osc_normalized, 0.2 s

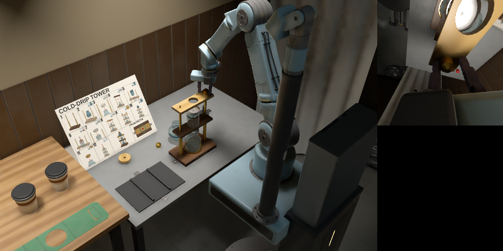R 490 -88 308, 0 1 -100, 82 57 1, 34. Base. Camera -513 946 1285, 57 -52 -63, -67 -74 0

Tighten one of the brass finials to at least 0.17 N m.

[0.000, 0.000, 0.000, 0.000, 0.000, 0.000, 1.00, 0.000, 0.000, 0.000]
